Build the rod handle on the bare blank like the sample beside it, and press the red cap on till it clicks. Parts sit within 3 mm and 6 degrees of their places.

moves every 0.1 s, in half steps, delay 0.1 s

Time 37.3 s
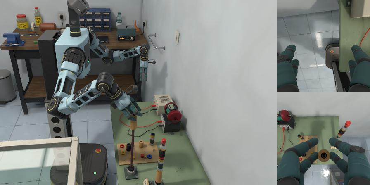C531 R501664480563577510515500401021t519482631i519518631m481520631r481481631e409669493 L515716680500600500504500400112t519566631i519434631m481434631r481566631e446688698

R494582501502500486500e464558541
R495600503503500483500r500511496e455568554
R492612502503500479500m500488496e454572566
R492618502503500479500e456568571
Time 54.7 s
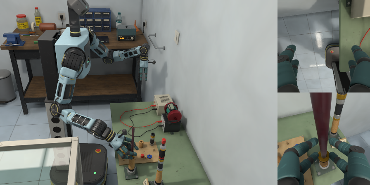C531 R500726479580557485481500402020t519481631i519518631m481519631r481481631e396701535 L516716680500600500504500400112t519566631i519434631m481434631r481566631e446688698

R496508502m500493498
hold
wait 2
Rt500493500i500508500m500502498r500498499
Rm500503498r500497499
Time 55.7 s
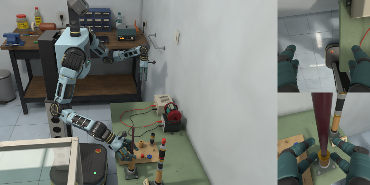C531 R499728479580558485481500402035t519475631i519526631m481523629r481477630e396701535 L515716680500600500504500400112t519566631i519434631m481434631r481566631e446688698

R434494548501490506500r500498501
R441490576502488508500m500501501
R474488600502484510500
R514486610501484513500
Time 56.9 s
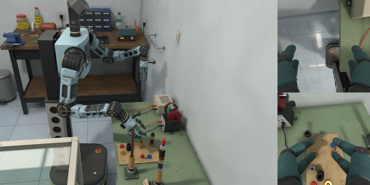C531 R514725521569572504506500400035t519474631i519526631m481526631r481474631e403704542 L515716680500600500504500400112t519566631i519434631m481434631r481566631e446688698

R586506570498486510500
R574512560499488507500
R556518544500490504500
R539524531
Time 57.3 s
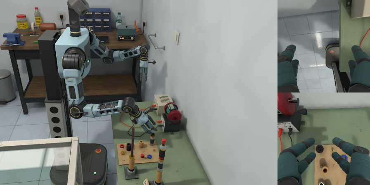C531 R528726532565576508513500401035t519474631i519526631m481526631r481474631e418705542 L516716680500600500504500400112t519566631i519434631m481434631r481566631e446688698

R521518517501496502500
hold
hold
hold
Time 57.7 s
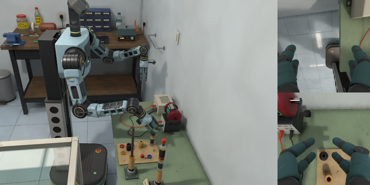C531 R532729536563577510515500401035t519474631i519526631m481526631r481474631e423704543 L515716680500600500504500400112t519566631i519434631m481434631r481566631e446688698

R498524501
R498546501
R496558502
R496550502
R496534502
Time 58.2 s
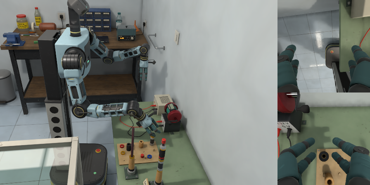C531 R532735536563577510515500401035t519474631i519526631m481526631r481474631e423704543 L515716680500600500504500400112t519566631i519434631m481434631r481566631e446688698

hold
hold
hold
hold
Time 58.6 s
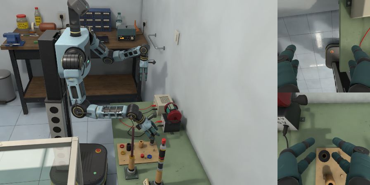C531 R532740536563577510515500401035t519474631i519526631m481526631r481474631e422705544 L515716680500600500504500400112t519566631i519434631m481434631r481566631e446688698

R499498498500502500500t500505500i500495500m500495500r500505500
hold
Rt500505500m500495500r500505500
R498498501500502500500t500505500i500495500m500495500r500505500
Rt500504500i500495500m500495500r500505500
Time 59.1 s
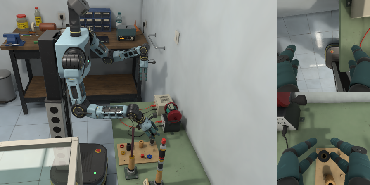C531 R532739536563577510515500401026t519479631i519522631m481521631r481479631e422705544 L515716680500600500504500400112t519566631i519434631m481434631r481566631e446688698

R498498501500502500500t500502499i500497499m500496499r500503499
R497498499t500506498i500491497m500490497r500509497
R497496499t500510496i500486494m500484494r500516494
R497490499t500511496i500483494m500481493r500519493
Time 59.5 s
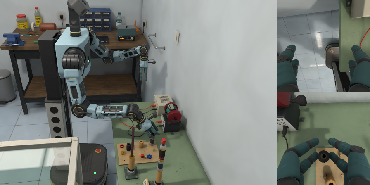C531 R532739536563577509514500401014t519485630i519515629m481518631r481482631e422705545 L515716680500600500504500400112t519566631i519434631m481434631r481566631e446688698

R497480499i500488495m500482493r500518493
R497460499t500492504i500510505m500500501r500501501
R496438497t500491504
R488416488e507494481
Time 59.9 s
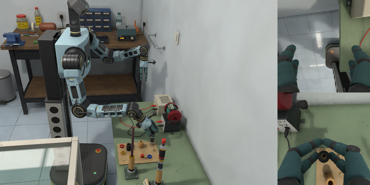C531 R532735536564577509514500401004t519488629i519508628m481518631r481482631e422705544 L515716680500600500504500400112t519566631i519434631m481434631r481566631e446688698

R477402473e503494472
R459396455m500497499
R446396441i500501500r500503499
R437398432m500496499
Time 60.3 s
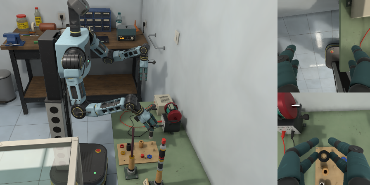C531 R528720531564577509513500401018t519483631i519517631m481519632r481481632e422704541 L516716680500600500504500400112t519566631i519434631m481434631r481566631e446688698

R435400427m500496499r500504499
R434402425
R433404423500498500500
R430406420m500495498r500504498
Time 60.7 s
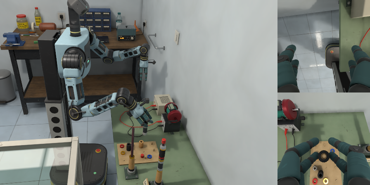C531 R517703519564576509513500401018t519483631i519517631m481519632r481481632e420702534 L515716680500600500504500400112t519566631i519434631m481434631r481566631e446688698

R429406418r500505498
R431408418e499470432
R431408418m500495498e482456409
R432410415e463440393
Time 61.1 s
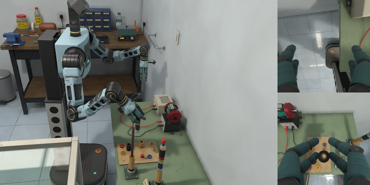C531 R506688506564576509514500401018t519483631i519517631m481518631r481482631e420699526 L515716680500600500504500400112t519566631i519434631m481434631r481566631e446688698

R432408415r500505498e451428390
R435408413500498500500m500494498r500506498e448420398
R440410418e449414409
R449416424e454416425
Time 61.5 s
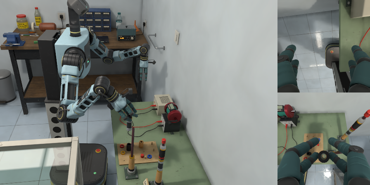C531 R495673491564576510515500401018t519483631i519517631m481518631r481482631e413689508 L515716680500600500504500400112t519566631i519434631m481434631r481566631e446688698

R460424433e462420438
R472436445r500507499e473430451
R484450457e480442463
R493468475m500493499e489462476
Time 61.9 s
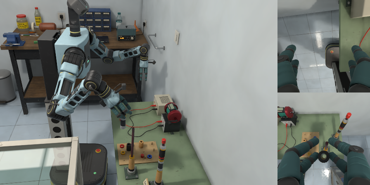C531 R489661480564577510515501401018t519483631i519517631m481518631r481482631e406676497 L515716680500600500504500400112t519566631i519434631m481434631r481566631e446688698

Rr500507498
hold
Rm500492498
hold
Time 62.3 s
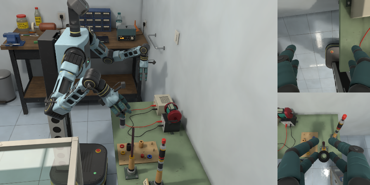C531 R488659477564577510515500401018t519483631i519517631m481518632r481482632e405671494 L516716680500600500504500400112t519566631i519434631m481434631r481566631e446688698

Rm500492497r500508497
hold
hold
R497498504m500492497r500508497
hold
Rm500491497
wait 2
R519498507r500509497
R538498511
R553500515
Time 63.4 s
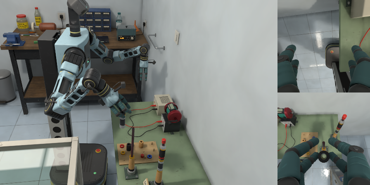C531 R489659478564576510515500401018t519483631i519517631m481518631r481482631e405671494 L515716680500600500504500400112t519566631i519434631m481434631r481566631e446688698

R555502514
R547506511m500490496r500509496
R536510510
R520516506
